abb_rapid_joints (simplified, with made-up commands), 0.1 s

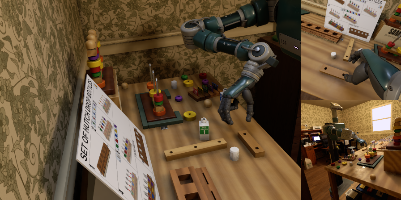R joints 78 9 -102 128 29 -91 131, 359 175 71, 3 40 -92, 100 -2 2, 46, tips 15 17 124, 23 77 125, 6 80 125, -10 40 65, -21 39 59. Torso joints 698. Base. Camera 712 920 572, -9 -89 -45, -98 15 -10
MoveAbsJ [78.4,8.9,-101.5,127.6,29.0,-90.6,130.6], v10, fine, tool0;
g_MoveTo 46.2;
Set_thumb [15.0,17.4,124.0];
Set_index [23.4,77.4,125.4];
Set_middle [5.9,79.7,125.0];
Set_ring [-9.9,40.0,65.3];
Set_little [-21.4,38.8,58.8];
Set_torso [698.2];
Set_base [0.0,0.0,0.0];

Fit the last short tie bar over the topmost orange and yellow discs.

MoveAbsJ [76.8,6.9,-103.2,126.5,26.7,-89.7,130.3], v200, fine, tool0;
g_MoveTo 43.3;
Set_thumb [15.0,17.9,124.0];
Set_index [23.4,77.2,125.4];
Set_middle [6.0,78.0,125.0];
Set_little [-21.3,38.8,58.7];
